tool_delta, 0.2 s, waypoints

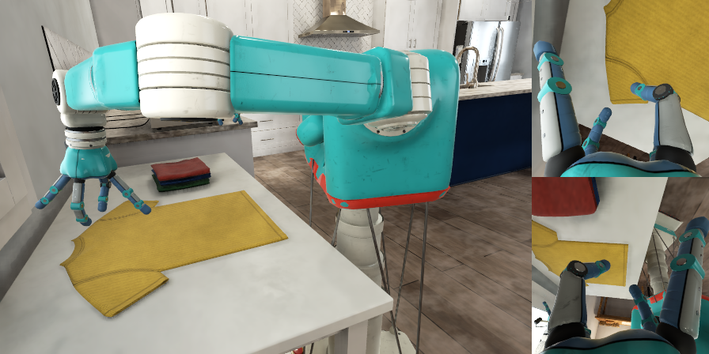R -143 143 1075, 3 93 -38, 91 -18 -36, 42, tips 0 -28 123, 95 0 110, 0 28 123, -95 0 110. L -328 221 505, -13 99 -1, -4 0 100, 42, tips 0 28 123, 94 0 111, 0 -28 123, -94 0 110. Base. Camera 374, -2 32 95, 100 6 0

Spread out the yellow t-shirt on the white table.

R484498514497498484500t500500500i502500498m500500500r498500498 L500500500500500500501t500500500i503500497m500499500r497500498 B500500500
